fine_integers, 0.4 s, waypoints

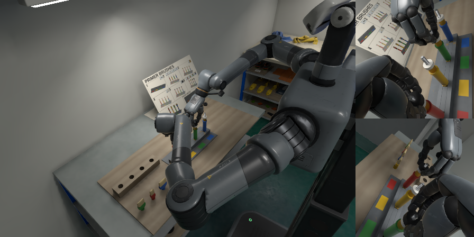R 500 -13 158, 0 -1 -100, 23 97 -1, 19, tips 16 30 123, 25 67 125, 6 64 124, -13 41 58. L 513 144 154, 0 0 -100, -57 82 0, 19, tips 17 -30 123, 25 -66 125, 6 -66 124, -13 -41 58. Camera 38 711 875, 48 -61 -63, -81 -58 -6
49960,-1321,15832,3660,31187,-176,1939,1646,2967,12303,2531,6667,12451,560,6446,12394,-1334,4088,5822,51302,14444,15373,9355,-29979,-28,1933,1739,-3008,12307,2524,-6599,12452,560,-6583,12418,-1338,-4118,5751

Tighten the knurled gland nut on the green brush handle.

49879,-1322,15786,14558,27837,-14,415,1839,4150,12001,2433,5983,12239,560,5979,12185,-1329,4170,5672,51340,14488,15353,-825,-31321,62,439,1800,-4049,12019,2524,-5999,12252,560,-5990,12224,-1326,-4141,5710
